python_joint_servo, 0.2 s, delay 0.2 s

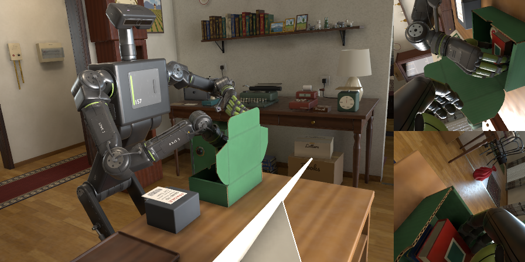R joints 38 15 -46 99 48 -74 -44, 476 26 62, 35 -2 -94, 0 100 -2, 53, tips 16 11 125, 21 79 125, 5 79 126, -12 75 121, -27 75 109. L joints 20 69 -27 138 49 -36 -47, 448 186 217, 88 1 -48, -1 100 0, 57, tips 15 -10 124, 21 -83 125, 4 -82 125, -12 -83 122, -27 -85 109. Torso joints 419. Base. Camera 1059 -903 490, -60 76 -25, 79 60 -7
right.servo_j([0.670, 0.258, -0.798, 1.731, 0.838, -1.293, -0.768])
right.gripper.move(0.053)
right.move_thumb(0.016, 0.011, 0.125)
right.move_index(0.021, 0.079, 0.125)
right.move_middle(0.005, 0.079, 0.126)
right.move_ring(-0.012, 0.075, 0.121)
right.move_little(-0.027, 0.075, 0.109)
left.servo_j([0.358, 1.204, -0.470, 2.408, 0.863, -0.636, -0.817])
left.gripper.move(0.057)
left.move_thumb(0.015, -0.010, 0.124)
left.move_index(0.021, -0.083, 0.125)
left.move_middle(0.004, -0.082, 0.125)
left.move_ring(-0.012, -0.083, 0.122)
left.move_little(-0.027, -0.085, 0.109)
torso.move(0.419)
base.move(0.000, 0.000, 0.000)

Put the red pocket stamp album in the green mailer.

right.servo_j([0.638, 0.263, -0.810, 1.699, 0.826, -1.239, -0.800])
right.gripper.move(0.038)
right.move_thumb(0.016, 0.028, 0.123)
right.move_index(0.021, 0.069, 0.124)
right.move_middle(0.004, 0.073, 0.124)
right.move_ring(-0.012, 0.074, 0.121)
left.servo_j([0.359, 1.204, -0.471, 2.405, 0.866, -0.633, -0.821])
left.move_ring(-0.012, -0.084, 0.122)
